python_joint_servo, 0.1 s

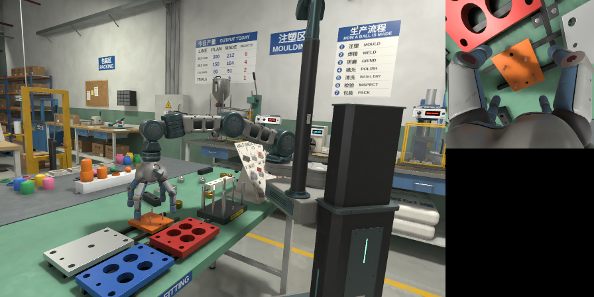R joints -59 -44 66 35 -1 78 43, 24 671 880, 0 0 -100, 49 87 0, 141, tips 0 -80 158, 80 0 157, 0 80 158, -80 0 158. Torso joints 579. Base. Camera -813 650 1207, 96 -26 -15, -25 -97 5
arm.servo_j([-1.031, -0.763, 1.154, 0.619, -0.015, 1.369, 0.747])
arm.gripper.move(0.141)
arm.move_thumb(0.000, -0.080, 0.158)
arm.move_index(0.080, 0.000, 0.157)
arm.move_middle(0.000, 0.080, 0.158)
arm.move_ring(-0.080, 0.000, 0.158)
torso.move(0.579)
base.move(0.000, 0.000, 0.000)

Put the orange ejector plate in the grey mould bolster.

arm.servo_j([-1.027, -0.770, 1.189, 0.631, -0.012, 1.323, 0.747])
arm.gripper.move(0.142)
arm.move_index(0.081, 0.000, 0.158)
arm.move_middle(0.000, 0.081, 0.158)
arm.move_ring(-0.081, 0.000, 0.158)
